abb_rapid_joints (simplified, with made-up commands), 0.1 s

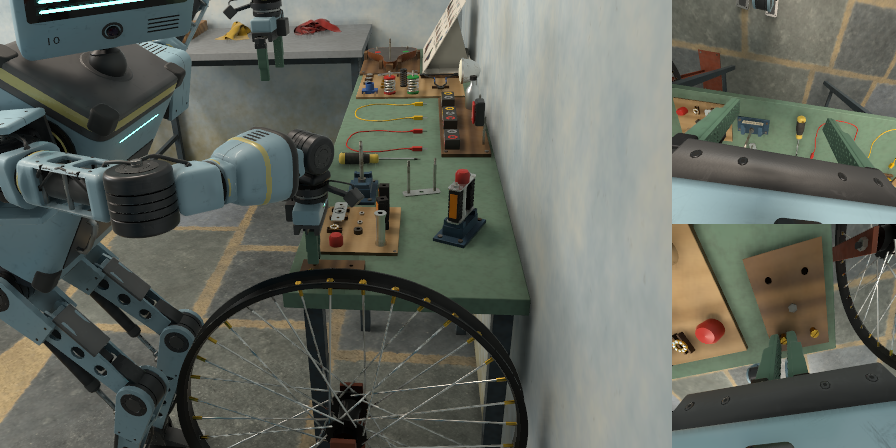R joints 127 29 -97 88 -85 86 56, 560 -137 856, -1 0 -100, 6 -100 0, 9. L joints 18 130 42 116 134 -90 46, 381 287 1100, 0 0 -100, 0 100 0, 110. Torso joints 335. Base. Camera 827 -1119 1462, -19 86 -47, 98 19 -5
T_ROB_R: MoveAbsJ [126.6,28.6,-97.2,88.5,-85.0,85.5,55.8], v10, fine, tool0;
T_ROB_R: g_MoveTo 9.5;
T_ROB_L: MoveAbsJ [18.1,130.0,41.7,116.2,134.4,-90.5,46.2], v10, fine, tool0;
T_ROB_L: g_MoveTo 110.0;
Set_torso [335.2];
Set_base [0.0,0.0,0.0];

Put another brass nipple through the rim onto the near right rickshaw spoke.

T_ROB_R: MoveAbsJ [127.6,28.7,-96.6,88.5,-84.2,86.6,55.7], v60, fine, tool0;
T_ROB_R: g_MoveTo 0.0;
Set_base [0.1,-0.1,0.0];
